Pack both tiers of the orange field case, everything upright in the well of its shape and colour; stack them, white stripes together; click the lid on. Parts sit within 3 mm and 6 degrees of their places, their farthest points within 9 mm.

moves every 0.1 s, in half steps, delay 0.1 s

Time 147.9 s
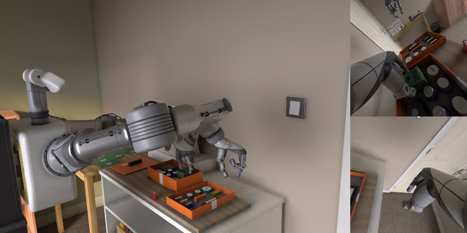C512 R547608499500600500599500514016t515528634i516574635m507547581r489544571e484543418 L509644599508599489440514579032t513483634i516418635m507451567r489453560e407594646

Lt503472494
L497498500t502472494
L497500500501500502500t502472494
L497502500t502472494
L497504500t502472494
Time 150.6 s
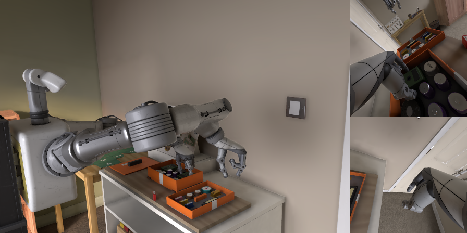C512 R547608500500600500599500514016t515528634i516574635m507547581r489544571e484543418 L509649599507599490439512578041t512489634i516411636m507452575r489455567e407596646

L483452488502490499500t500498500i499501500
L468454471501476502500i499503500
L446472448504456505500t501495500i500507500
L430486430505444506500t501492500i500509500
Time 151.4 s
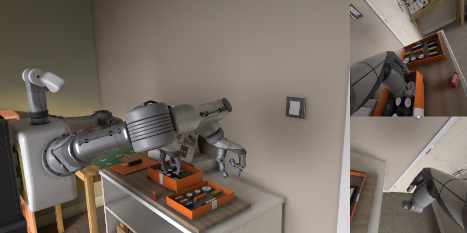C512 R547608499500600500599500514016t515528634i516574635m507547581r489544571e484543418 L490639580505600498408506538026t514480634i516422636m507453580r489456571e399591652

L430518428500440507500t501491500i500506500
L438524439499448506500t500500499i500504499
L453530455501462504500t501492498i502513497m500500498r500500498
L472532473501478504500t500499500i500501500m499500500r500501500
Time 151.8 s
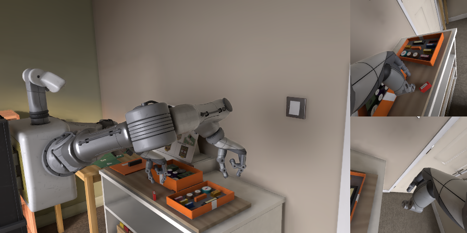C512 R547608499500600500599500514016t515528634i516574635m507547581r489544571e484543418 L475643566502600499400502495014t515472634i516430636m507453580r489456571e407602644

L487528490r500500501
L496518498501498502500t500500501m500500501
L498508501t500497500i500503499
Lt501488497i502513496m500500497r500500497
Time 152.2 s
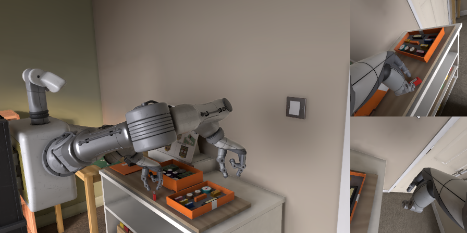C512 R547608500500600500599500514016t515528634i516574635m507547581r489544571e484543418 L472648562501600500401501486011t515470634i517432635m506453580r489457571e409608640

Lt500498500i499499500m499500500r500500499
Lm500500501
Lr500500502
Lr500500501
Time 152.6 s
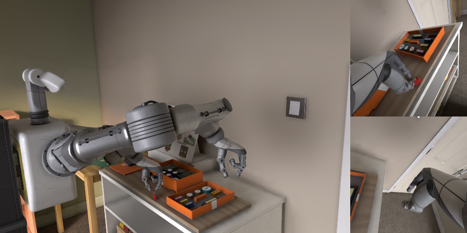C512 R547608499500600500599500514016t515528634i516574635m507547581r489544571e484543418 L472649562501600500401501485005t516465633i517435635m506453580r489456570e409608640

L498504501i500498500
L500512500
L499518498
L497518500500500500500
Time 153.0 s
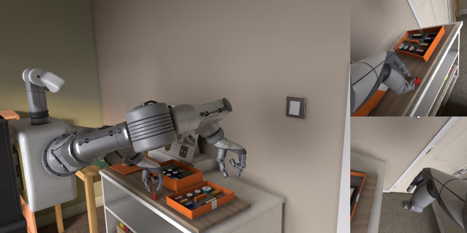C512 R547608499500600500599500514016t515528634i516574635m507547581r489544571e484543418 L472650562500600500401500485009t516467634i517432635m507453581r489456571e409609640

L497514500t501497500i500502500
L497508500t501496500i500503500
L497502500500500500500
Lt500497500i500504500
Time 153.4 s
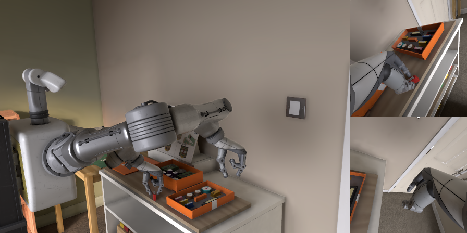C512 R547608499500600500599500514016t515528634i516574635m507547581r489544571e484543418 L472654562500600500401500485006t516465634i517433635m507453580r489456571e409611639

Lt500497500
Lt500497500i500504500
Lt500497500i500504500
Lt500498499i500503499m500500499
